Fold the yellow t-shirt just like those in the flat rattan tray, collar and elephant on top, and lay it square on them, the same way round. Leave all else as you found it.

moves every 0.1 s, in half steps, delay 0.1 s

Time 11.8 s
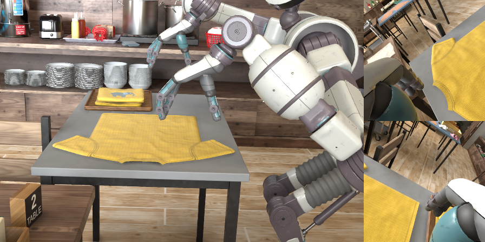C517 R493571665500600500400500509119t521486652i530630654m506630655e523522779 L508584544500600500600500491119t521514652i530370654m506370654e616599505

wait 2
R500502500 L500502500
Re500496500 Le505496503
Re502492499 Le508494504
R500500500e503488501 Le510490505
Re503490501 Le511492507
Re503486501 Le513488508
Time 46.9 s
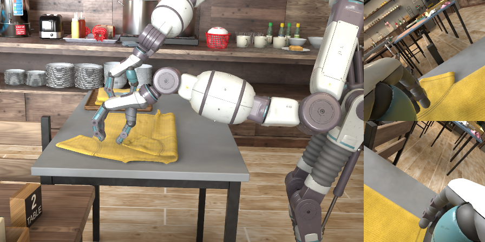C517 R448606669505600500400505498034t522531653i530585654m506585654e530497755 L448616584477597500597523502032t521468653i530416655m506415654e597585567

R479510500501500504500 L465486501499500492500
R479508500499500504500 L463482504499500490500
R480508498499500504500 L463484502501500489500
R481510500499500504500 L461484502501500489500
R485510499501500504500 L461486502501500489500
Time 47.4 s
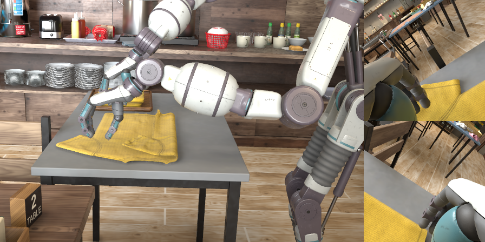C517 R443608669502600499400502498034t522531653i530585654m506585654e529500753 L440612584485599500599515502032t521468653i530416655m506415654e584581569

R488512502501500504500 L461490502501500491500
R490510501 L463496502499500492500
R490510501 L463500502500500494500
R489510499 L461502502500500494500
R489512499 L461506502500500494500
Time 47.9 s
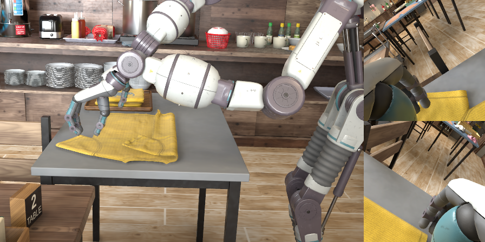C517 R440611669500600500400500498034t522531653i530585654m506585654e529502751 L430611585493600500600507502032t521468653i530416655m506415654e571575572

R491512499 L460508500
R494512500 L460510500499500496500
R496512499 L462512500501500496500
R496512499e498504492 L461514502500500494500
R496512501e498502494 L463518502
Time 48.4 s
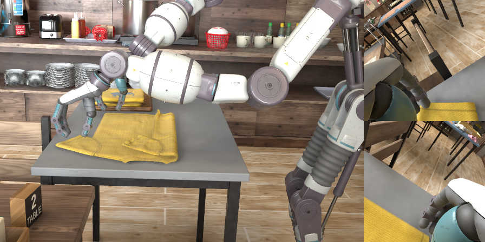C517 R438614669500600500400500498034t522531653i530585654m506585654e529504749 L421613585498600501600502502032t521468653i530416655m506415654e560569576

L475514502499500498500
R498502501 L489504499
hold
hold
hold
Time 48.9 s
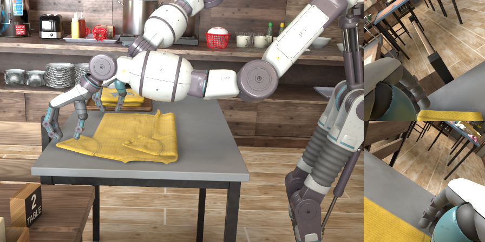C517 R438615669500600500400500498034t522531653i530585654m506585654e529505748 L417616585500600500600500502032t521468653i530416655m506415654e556567577

R502504499 L501504497
R502510499499500503500 L503510495
R504514499 L504514492
R506514498499500504500 L504514492
R503510497 L503510495
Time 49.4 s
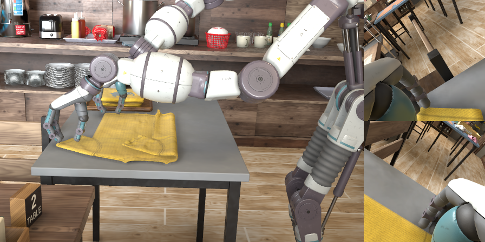C517 R439617668499600499400499498034t522531653i530585654m506585654e529507749 L417618584500600500600500502032t521468653i530416655m506415654e557567577

R502510499 L501510497
R500508500 L500508500
R498508501 L500506500
R500508500 L500506500
L500508500
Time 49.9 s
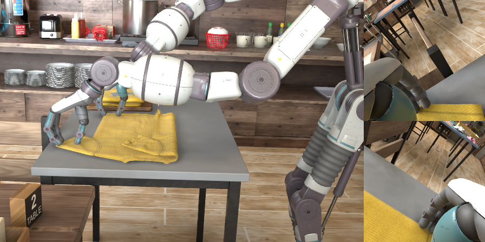C517 R439619668498600499400498498034t521531653i530585654m506585654e529508748 L418619584499600500600501502032t521468653i530416655m506415654e558567577

Rt500504500i500498500m500499500 L498508501
R500508500t501507499i500496500m500498500 L498508501
Rt501508498i500496499
Rt501506499m500498499
Rt500501500i500499500m500499500
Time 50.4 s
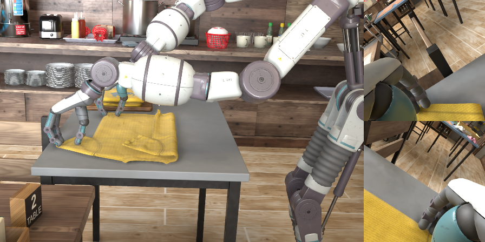C517 R439619668498600499400498498025t522537652i530581654m506584654e530508748 L418620584499600500600501502032t521468653i530416655m506415654e557567577

Rt500498501i500501501 Li500499499
Rt500497501i500502501
Ri500501500
hold
Lt500498500
Rt500500501i500499500m500499500 L500508500t501493499i500503500m500502500
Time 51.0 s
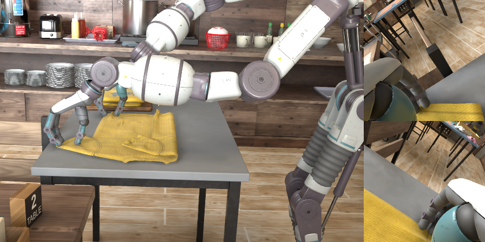C517 R439619668498600499400498498024t522538652i530582654m506583654e529508748 L417620584500600500600500502032t521468653i530416654m506415654e557567577

R503506501t500506499i500495499m500497499 L502506499t501487497i500507499m500504499
R507506502t501512497i500491498m500495499 L506506500t502482496i500510498m500506499
R507506502t501515496i500490498m500494499 L506506500t501486496i500509498m500505498
R506504500i500492498m500495499 L506504500t501491498i500506499m500504499
R508504499t500507498i500495499m500496499 L508504499t500495499i500504500m500504500
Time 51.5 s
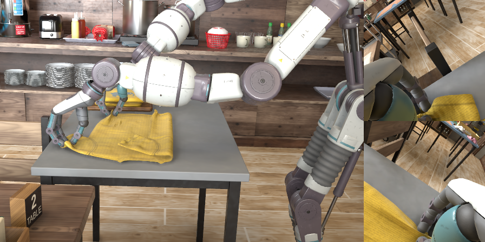C517 R440619668498600499400498498003t523551649i530572652m506576653e530508749 L419620584499600500600501502005t523450649i530427652m506422652e559568577

R508504499t500505499i500495499m500497499 L508504499t500496500i500503500m500503500
R508504499m500497500 L508506499t500496499i500504499m500504500
R508506499t500506499i500494499m500497500 L508506499t500495499i500505499m500504500
R511508501m500497500 L509506501t500495499
R509508501t500507498i499493498m500497500 L509508501t500494499i500505499m500503500
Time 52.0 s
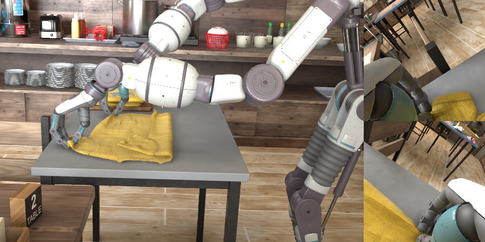C517 R442619668497600499400497498000t523552650i530572653m506572653e530509750 L421620584499600500600501502000t523448649i530428652m506428653e561570576

R506508500t501508498i499492498m500497500 L504508501t500493498i499507498m500503499
Rm500497499
Rt501508497i500491497m500497499 Lt501493497m500502499
Rt501509497i500490497m500497499 Li500508498m500502500
hold
R500506500
R500506500501500497500t501510496m500497499 L500508500t501491498
Ri500490496 Lt501491497
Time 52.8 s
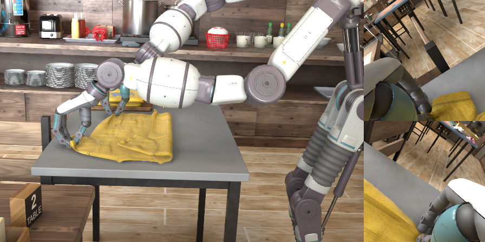C517 R443619668497600499400497498000t523552651i530571654m506570653e530509751 L421620584499600500600501502000t522448650i530429653m506431652e561570576

Li500508497m500502499
Li500509497
Lt501491497
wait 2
R502504499 L500502500
R502500499500500500500 L501494502500500500500m500502500
R500498500501500502500 L503488501
R500494500 L503480501499500503500
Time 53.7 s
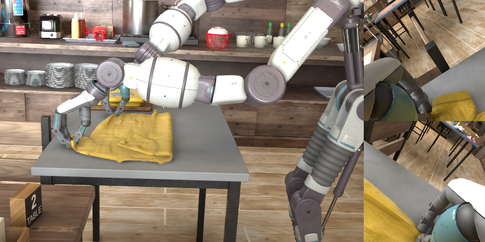C517 R443619668497600499400497498000t523552650i530571654m506569653e530508751 L421620584499600500600501502000t522447650i530429653m506432652e562570575

R502490499501500504500 L504474501499500504500t501490496i499510497
R504488501i499490497 L509474501m500502499
R504488501501500504500 L513472500501500504500
R504486501 L515468499499500504500
R506486498499500504500 L516466499500500506500
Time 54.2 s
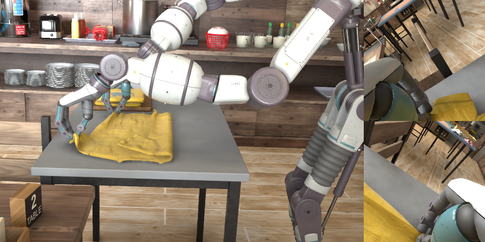C517 R443616668494600500400494498000t522552651i529571654m506569653e531507753 L423612584495600500600505502000t522447651i530429654m506433652e565572573

R506488498500500506500 L523466499500500506500
R510488499501500510500 L532462500499500509500
R513488500501500515500e505500515 L540456502499500515500
R517486501500500519500e509504520 L556454503500500519500
R521488501500500521500i500490496e512510523 L570454502500500521500
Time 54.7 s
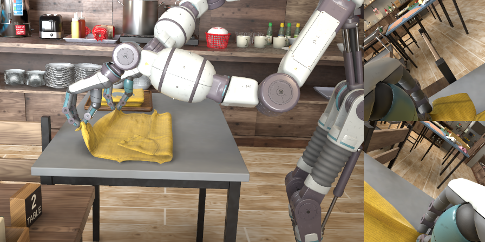C517 R445612668486599500401486498000t522552651i529571654m506569653e532507757 L430602584486599499599514502000t522447651i530429654m506433652e576577569

R523490501499500521500e514518525 L581460503500500521500
R525496500499500521500 L585472502500500521500
R525500500499500523500 L585490502500500521500
R527504500501500523500 L583504503499500521500
R527508500501500523500 L581518503499500521500
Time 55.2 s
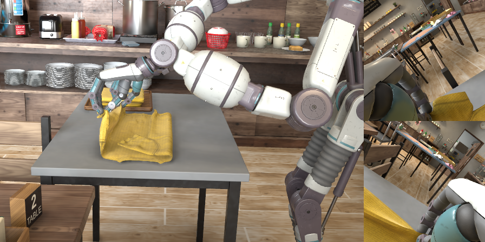C517 R450609668467594500406467498000t523552651i530571654m506569653e536513762 L449594585467595499594533502000t522447651i530429654m506433652e602586565

R526510502499500521500 L578524502499500521500
R525510500499500521500e513530506 L574528501500500521500
R523510501500500521500 L568532501500500519500
R523512499501500516500 L559534502499500517500
R519514500500500513500 L551534500501500515500
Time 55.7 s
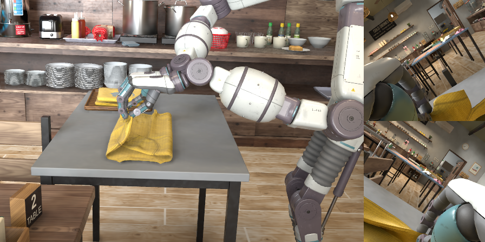C517 R455610668450587499413450498000t523552651i530571654m506569653e539520764 L467599585451587499587549502000t522447651i530429654m506433652e628591568

R515510501499500511500 L543534503499500511500
R515510501499500511500 L536534501499500509500
R513510500501500510500 L532532500501500508500
R510510499501500508500 L527532500501500508500
R508508499500500506500 L523528501500500506500
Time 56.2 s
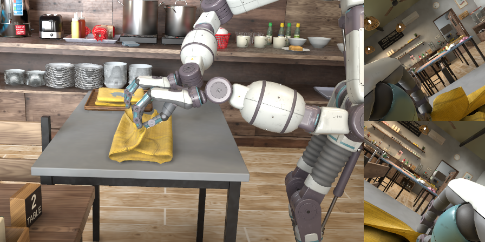C517 R459613669443582499418443498000t523552651i530571654m506569653e541525764 L476607585443582499582557502000t522447650i530429654m506433652e642593572

R509510501500500506500 L520526502500500506500
R507508502e501506496 L517522501499500504500
R506506500499500504500e501504496 L515520501499500504500
R504502499 L510514499
hold
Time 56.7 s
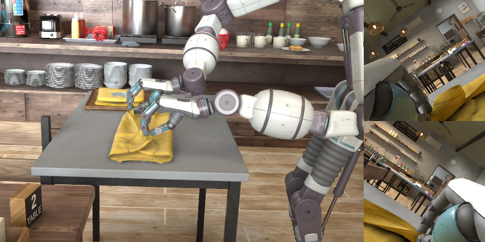C517 R460614669439579499421439499000t523552651i530571654m506569653e542527764 L480612585439579498579561502000t522447650i530429654m506433652e648593575

hold
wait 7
Rt501510497i500490497 Lt501490497
Rt500502499i500497498m500503500 Lt501498499i500503498m500496500
R503500501t499487502i500508501m500512502 L501498502t500513502i500492500m500487502
R503498501501500497500t499477503i500516501m500517502 L503496501t499524503i500484501m500483502
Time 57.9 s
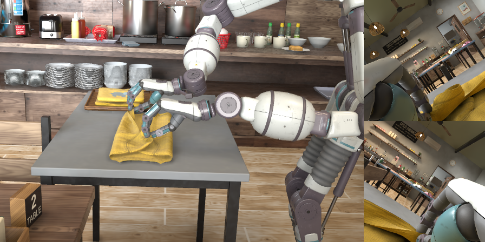C517 R461614668439579499421439499000t523551651i530571654m506571653e542527764 L481613585439579498579561502000t522447651i530429653m506430652e648593575

R503498501t499477502i500517501m500515501 L503496501501500497500t499524503i500483502m500484502
R502496499i500510500 L502496499t499514501i500490501
R504498499499500498500t500495500 Lt500505500m500496500
R502496499 L502496499
R502494499499500498500 L502496499499502498500
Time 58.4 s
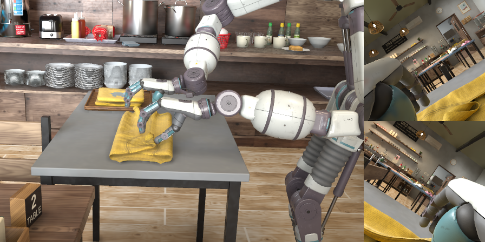C517 R461614669440580499420440498040t521528653i530588654m506588654e542526765 L481612585440580499580560502039t521472653i530412655m506412655e648593574

R503496501501500496500 L502494499499502496500
R500494500500500487500 L500492500501500489500
R496492501500500479500e490468508 L498492501500500481500
R496490501500500475500e487460506 L498490501500500475500
R498492501502500474500e487460506 L498492501500500473500
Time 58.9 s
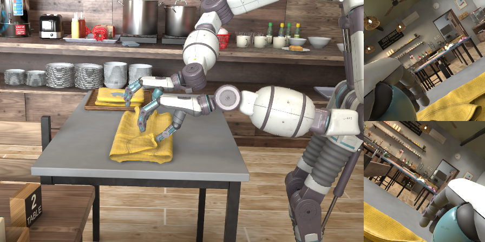C517 R462612669448586499414448498040t521528653i530588654m506588654e540521766 L481610585448585499585552502040t521472653i530412655m506412654e644591569

R499490498500500473500e489464506 L498492501501500472500
R498488501500500473500e487462504 L498490501501500472500
R496486501500500473500e488458502 L497488499501500472500
R497488499501500472500e487460498 L498490501500500473500
R496486499500500475500e486460496 L497488499500500475500
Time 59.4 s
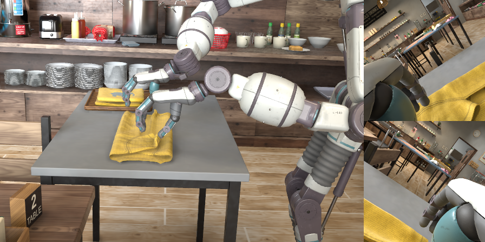C517 R462611669469595499405469498040t521528653i530588654m506588654e537512766 L482609585469595500595531502040t521472653i530412655m506412654e632589562

R496488499500500475500 L500490500500500475500
R498492501501500483500 L497492499501500483500
hold
hold
hold
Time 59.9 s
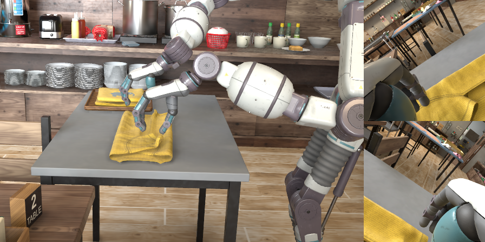C517 R462609669483599500402483498040t521528653i530588654m506588654e536507766 L482607585483598500598517502040t521472653i530412655m506412654e625587559

hold
hold
hold
hold
L500502500
hold
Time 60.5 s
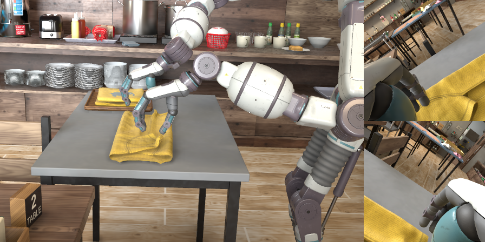C517 R462609669483598500402483498040t521528653i530588654m506588654e536507766 L482607585482598500598518502040t521472653i530412655m506412654e625587559

hold
hold
R500498500499500498500 L502508499499500492500
R502494499 L504516499501500483500
R502492499499500496500 L506518498501500479500
R504492499 L508518499501500477500
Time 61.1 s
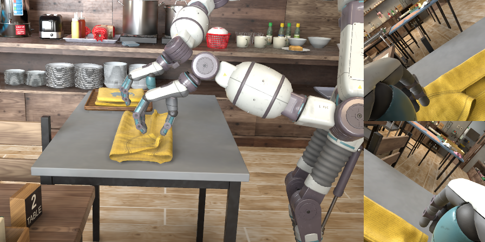C517 R463608669483599500401483498040t521528653i530588654m506588654e536506766 L483609585489599500599511502040t521472653i530412655m506412654e622587558

R504492499499500496500 L511514501501500477500
R504490501 L513510500501500479500
R504488501499500496500 L516508499500500481500
R506488498501498496500 L520506498499500485500
R505486496501496496500 L525504498499500490500
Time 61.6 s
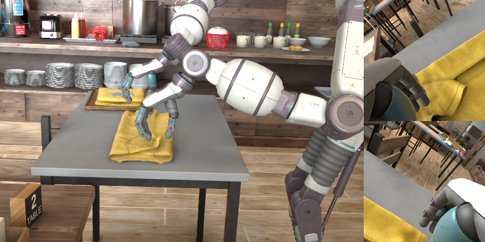C517 R464606669486599499401486498040t521528653i530588654m506588654e536504767 L487613585507600500600493502040t521472653i530412655m506412654e616585556

R507488496 L529506499499500492500
R508486498499496496500 L530504501500500494500
R507484496501496496500 L530502501500500494500
R508484498501496496500e496478501 L530502501501500496500
R511488494501496496500 L532502500
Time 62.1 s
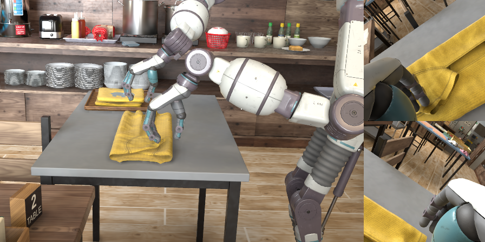C517 R466602668490599499401490494040t521528653i530588654m506588654e535500768 L494613585513599500599487502040t521472653i530412655m506412654e620585555

R511488496501494496500 L534502502
R513486496501494496500 L534500502
R515484495499492498500 L532500500500502500500
R518482492499492496500 L527498500
R520482489501490496500 L523494499501506502500
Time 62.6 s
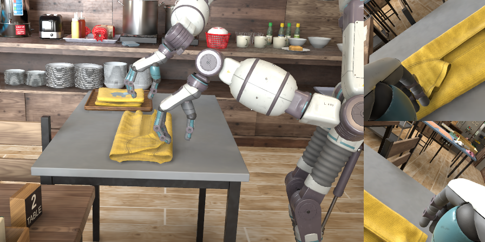C517 R469599666492600499401492489040t521528653i530588654m506588654e535497770 L503614585513599500599487502040t521472653i530412655m506412654e628584553

R521478487501488496500 L519488500499508504500
R526478483501486496500e499474503 L518482498499508504500
R527478481501486496500e498472501 L519478500501508504500
R527476481501486497500e497472499 L518474498502512506500
R528484483501486496500 L520474498502514506500
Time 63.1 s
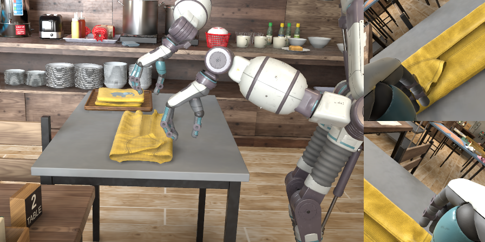C517 R475593662496600499403495478040t521528653i530588654m506588654e535491770 L507609585510600500599490495040t521472653i530412655m506412654e634582549

R524484484501484496500 L520470496502518506500
R522482482499482498500 L519466494501520504500
R522484482501482497500 L517462493501522504500
R522486484501484497500 L518460492501522504500
R522484482501484497500 L517454488502522506500
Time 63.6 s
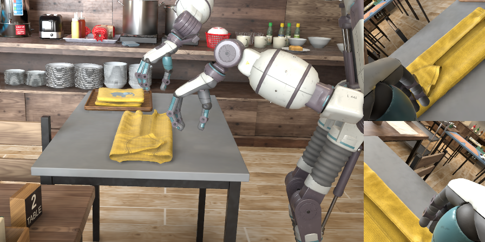C517 R481589658498600499407498464040t521528653i530588654m506588654e535487771 L512601584505600499598495479040t521472653i530412655m506412654e638576540

R522486484499484498500e497478499 L518452486502522506500e513470462
R520488483499482498500 L518448486502524506500e511470463
R518490486501484496500 L517448486501522504500
R511494490 L510464491501514502500
R505498496499496498500
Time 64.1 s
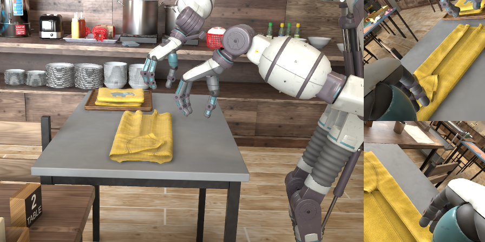C517 R487586654500600500412500452040t521528653i530588654m506588654e534482770 L516589580500600499592500460040t521472653i530412655m506412654e640569532

hold
hold
hold
hold
hold
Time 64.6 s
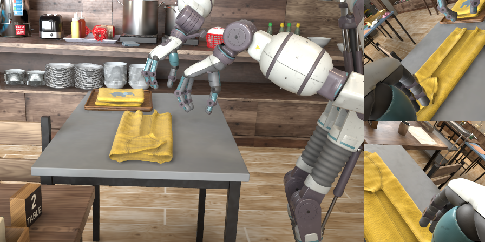C517 R487586654500600499413500451040t521528653i530588654m506588654e534482770 L516588580500600500591500460040t521472653i530412655m506412654e640568531

L501500497
hold
hold
hold
B504500502
B514499506
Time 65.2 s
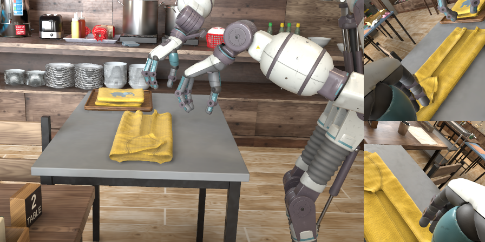C517 R487586654500600499413500451040t521528653i530588654m506588654e534482770 L516588580500600500591500460040t521472653i530412655m506412654e640568531

B529499513
B545498519
B557498524
B563498527
B564498528
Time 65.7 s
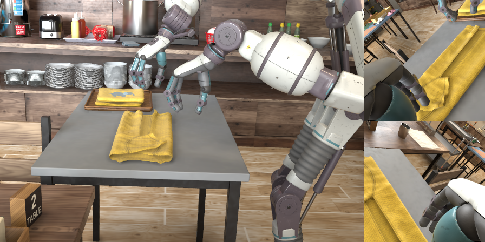C517 R469586648500600499416500446040t521528653i530588654m506588654e505482765 L503588575500600500594500465040t521472653i530412655m506412654e627568534

B560498526
B551499522
B538499516
B522499510
hold
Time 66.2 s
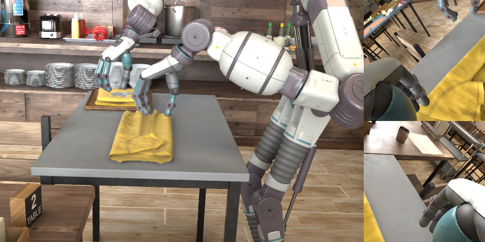C517 R444587637501600499420501440040t521528653i530588654m506588654e475482758 L483589567501600500596499472040t521472653i530412655m506412654e613568536

hold
hold
hold
hold
hold
